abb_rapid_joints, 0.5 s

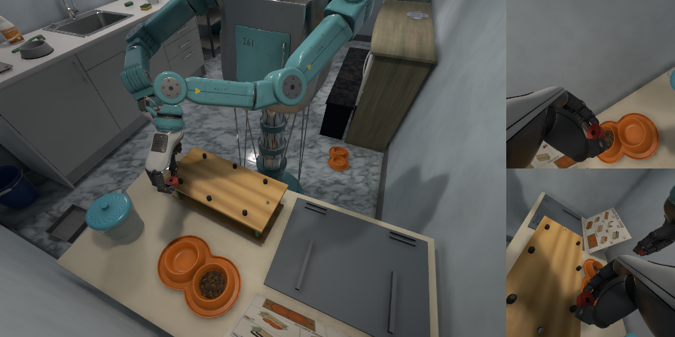R joints 52 44 -63 99 73 -56 -18, 462 -138 259, 0 1 -100, 45 89 1, 21, tips 15 28 125, 20 65 126, 4 63 125. L joints 61 -11 -42 57 -1 -88 56, 608 7 329, 0 1 -100, -95 -30 0, 21, tips 16 -26 124, 21 -62 125, 5 -63 125. Torso joints 459. Base. Camera 805 377 787, -55 -34 -76, -50 87 -3
T_ROB_R: MoveAbsJ [52.5,43.5,-63.2,99.1,73.3,-55.8,-18.1], vmax, fine, tool0;
T_ROB_R: g_MoveTo 21.1;
T_ROB_R: Set_thumb [14.5,27.8,124.7];
T_ROB_R: Set_index [20.4,64.9,125.6];
T_ROB_R: Set_middle [3.9,62.9,124.9];
T_ROB_L: MoveAbsJ [60.5,-10.9,-42.0,56.6,-0.7,-87.9,56.3], vmax, fine, tool0;
T_ROB_L: g_MoveTo 21.4;
T_ROB_L: Set_thumb [15.8,-26.3,124.0];
T_ROB_L: Set_index [21.3,-62.4,125.5];
T_ROB_L: Set_middle [4.7,-63.0,125.2];
Set_torso [459.2];
Set_base [0.0,0.0,0.0];

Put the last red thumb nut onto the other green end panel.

T_ROB_R: MoveAbsJ [52.5,43.6,-63.2,99.0,73.5,-55.8,-18.3], vmax, fine, tool0;
T_ROB_R: g_MoveTo 6.4;
T_ROB_R: Set_thumb [16.5,41.8,121.0];
T_ROB_R: Set_index [20.3,53.7,122.3];
T_ROB_R: Set_middle [4.4,60.2,124.0];
T_ROB_L: MoveAbsJ [60.6,-11.1,-41.7,56.2,-0.5,-87.7,56.3], vmax, fine, tool0;
T_ROB_L: g_MoveTo 6.6;
T_ROB_L: Set_thumb [16.8,-40.0,120.6];
T_ROB_L: Set_index [20.8,-53.0,122.5];
T_ROB_L: Set_middle [4.1,-58.8,123.4];
Set_base [-0.1,-16.1,-2.2];
